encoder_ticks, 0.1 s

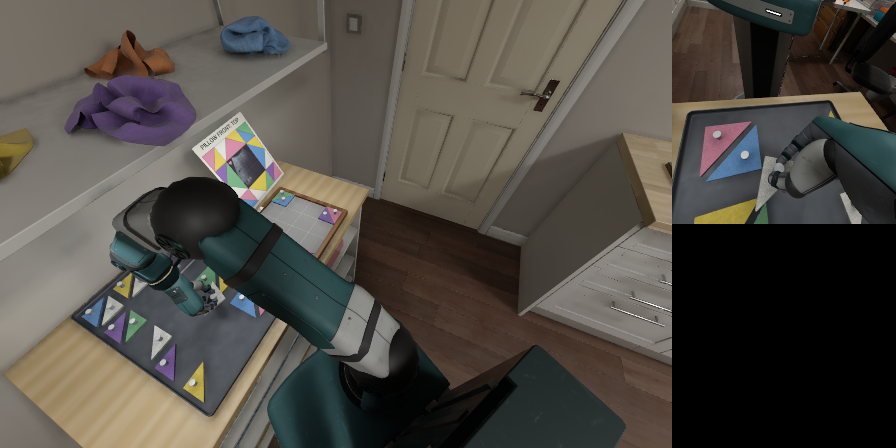R joints -34 42 92 67 -126, 458 226 89, 31 -38 -87, -90 17 -39, 3, tips 15 33 124, 16 59 125, 7 44 71. Torso joints 641. Base. Camera 3 129 769, 54 -37 -76, -56 -83 0
1661,2526,3100,2807,617,3,15,33,124,16,59,125,7,44,71,641,0,0,2048

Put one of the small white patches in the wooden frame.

1715,2520,3098,2748,787,0,15,36,123,16,56,125,7,44,70,641,0,0,2048
